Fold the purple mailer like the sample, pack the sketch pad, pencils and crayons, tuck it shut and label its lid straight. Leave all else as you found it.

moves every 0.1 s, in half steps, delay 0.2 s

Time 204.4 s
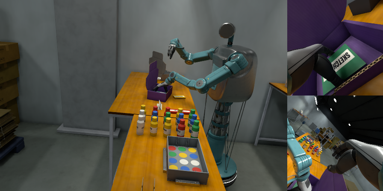C520 R564576716479582447471443423034t515522624i521571625m504571625e625593794 L549661701498600501594503467096t515516621i521390622m504391624e617615634

L499496501t500501500i500501501
L499480501t500501500i500502502m500498500
L500460500m500499500
L501436499
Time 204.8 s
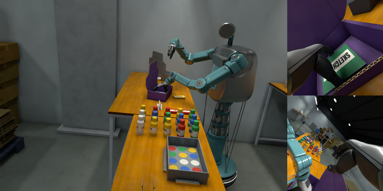C520 R564576716479582447471443423034t515522624i521571625m504571625e625593794 L549660701498600501594502467096t515516621i521388621m504390623e617615634

L503418497
L510410496
L519416494
L514448495
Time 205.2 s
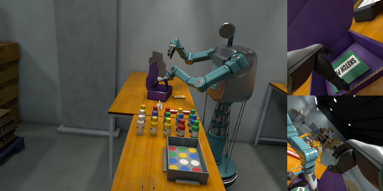C520 R564576716479582447471443424034t515522624i521571625m504571625e625593794 L549646701498600501594503467096t515516621i521390622m504390623e615612633

L506482497
hold
hold
hold
